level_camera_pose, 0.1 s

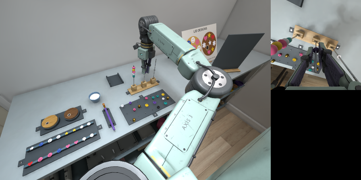R 57 389 556, 0 100 0, 66 0 75, 14. Base. Head -28 45. Camera 524, 0 71 71, 100 0 0
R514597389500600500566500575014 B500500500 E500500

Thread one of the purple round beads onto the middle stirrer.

R514597389500600500566500575009
